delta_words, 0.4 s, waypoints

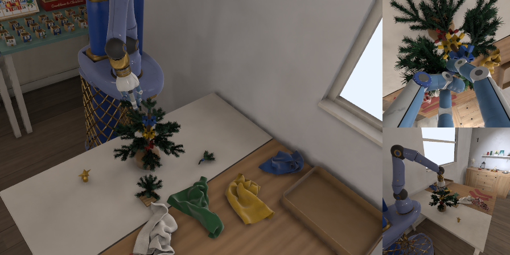R -118 884 1041, 29 95 -6, 93 -30 -20, 10, tips 0 19 121, 9 3 148, -10 3 148. Base. Camera 1211, 9 68 72, 99 -13 0

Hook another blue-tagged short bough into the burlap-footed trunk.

R right 3 down 4 tipnear 1 close 2t500500501i481496490m517498491 B500500500
